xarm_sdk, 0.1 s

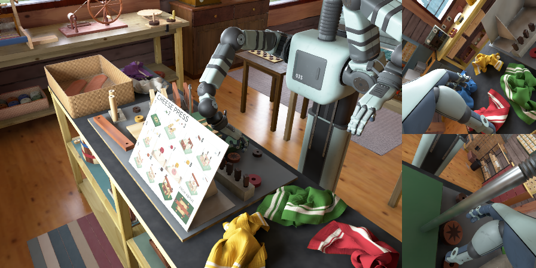R 473 -31 887, 1 -1 -100, -74 67 -1, 70, tips 13 -2 105, 20 80 106, 5 81 105, -9 34 56. L 359 368 1155, 0 0 -100, -100 0 0, 81, tips 13 10 103, 18 -89 104, 3 -89 105, -11 -90 102. Base. Camera 1167 745 1633, -48 -68 -55, -82 58 0
right.set_servo_cartesian([473.0, -30.7, 887.1, -179.3, 0.1, -132.3])
right.set_gripper_position(742)
right.move_thumb(12.7, -2.2, 104.8)
right.move_index(19.8, 80.4, 105.7)
right.move_middle(5.3, 81.1, 105.3)
right.move_ring(-8.6, 33.8, 55.8)
left.set_servo_cartesian([358.8, 368.4, 1155.0, 179.9, -0.1, -90.0])
left.set_gripper_position(850)
left.move_thumb(12.6, 10.3, 103.3)
left.move_index(17.7, -89.0, 104.3)
left.move_middle(3.3, -89.5, 105.3)
left.move_ring(-10.5, -90.1, 102.1)
base.move(0.0, 0.0, 0.0)

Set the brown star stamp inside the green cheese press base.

right.set_servo_cartesian([466.5, -28.8, 878.4, -179.8, 0.1, -127.8])
right.set_gripper_position(745)
right.move_thumb(12.8, -2.5, 104.8)
right.move_index(19.7, 80.6, 105.7)
right.move_middle(5.3, 81.3, 105.3)
right.move_ring(-8.6, 34.3, 55.1)
left.set_servo_cartesian([358.6, 368.5, 1155.0, 179.9, -0.1, -90.0])
